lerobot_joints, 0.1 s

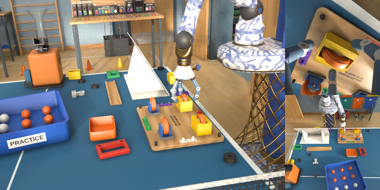R joints -21 52 13 97 -19 33 -45, 481 250 68, 1 0 -100, -1 100 0, 78, tips 0 -47 147, 41 23 147, -41 24 147. Torso joints 591. Base. Camera 828 1406 566, -13 -92 -37, -99 16 -5
{"j1.pos": -21.2, "j2.pos": 52.0, "j3.pos": 13.0, "j4.pos": 96.9, "j5.pos": -19.5, "j6.pos": 33.0, "j7.pos": -44.6, "grip.pos": 55, "thumb_x.pos": 0.0, "thumb_y.pos": -46.8, "thumb_z.pos": 146.8, "index_x.pos": 41.1, "index_y.pos": 23.4, "index_z.pos": 146.5, "middle_x.pos": -41.1, "middle_y.pos": 23.6, "middle_z.pos": 146.7, "t1.pos": 591.1, "forward.pos": 0.0, "left.pos": 0.0, "turn_left.pos": 0.0}

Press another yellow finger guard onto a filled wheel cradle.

{"j1.pos": -17.0, "j2.pos": 46.9, "j3.pos": 13.9, "j4.pos": 102.4, "j5.pos": -19.4, "j6.pos": 32.7, "j7.pos": -47.3, "grip.pos": 55, "thumb_x.pos": 0.0, "thumb_y.pos": -47.0, "thumb_z.pos": 146.0, "index_x.pos": 41.0, "index_y.pos": 23.5, "index_z.pos": 146.5, "middle_x.pos": -41.3, "middle_y.pos": 23.9, "middle_z.pos": 146.7, "t1.pos": 591.1, "forward.pos": 0.0, "left.pos": 0.0, "turn_left.pos": 0.0}
